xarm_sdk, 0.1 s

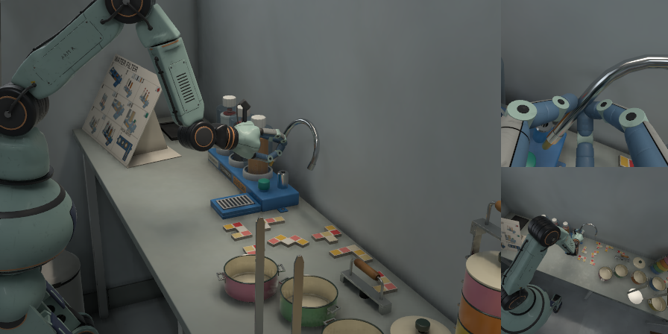R 605 -139 191, 96 12 -25, 9 -99 -13, 6, tips 0 -17 146, 2 7 144, -8 5 142. Base. Camera -85 -1531 777, 37 85 -39, 92 -39 1
arm.set_servo_cartesian([605.1, -139.0, 191.2, -152.5, -73.4, -21.6])
arm.set_gripper_position(37)
arm.move_thumb(0.0, -16.8, 145.5)
arm.move_index(2.2, 6.8, 144.4)
arm.move_middle(-7.7, 5.4, 142.3)
base.move(0.0, 0.0, 0.0)

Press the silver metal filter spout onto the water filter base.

arm.set_servo_cartesian([616.5, -126.1, 190.5, -170.6, -81.7, -2.3])
arm.set_gripper_position(107)
arm.move_thumb(0.0, 8.6, 130.4)
arm.move_index(-22.8, -12.7, 119.5)
arm.move_middle(14.4, -8.4, 123.8)
base.move(0.0, 0.2, 0.0)
